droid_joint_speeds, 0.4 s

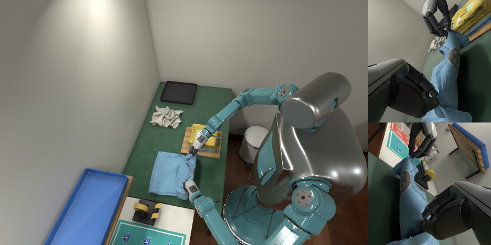R joints 39 42 -62 104 39 -34 1, 483 -98 126, 31 12 -94, 53 80 27, 0, tips 16 42 123, 22 57 125, 4 54 124. L joints 41 48 -64 104 46 -29 -4, 484 133 127, 31 -12 -94, -53 81 -27, 0, tips 16 -43 122, 21 -56 125, 5 -50 123. Torso joints 388. Base. Camera 379 505 1195, 15 -60 -78, -98 -18 -5

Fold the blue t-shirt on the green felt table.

[-0.19, 0.02, -0.08, 0.02, -0.03, 0.05, 0.02, 1.00, 0.000, 0.000, 0.000, 0.000, 0.000, 0.000, 0.000, 0.000, 0.000, -0.19, 0.06, -0.08, 0.03, 0.00, 0.06, 0.02, 1.00, 0.000, 0.000, 0.000, 0.000, 0.000, 0.000, 0.000, 0.000, 0.000, 0.000, 0.000, 0.000, 0.000]
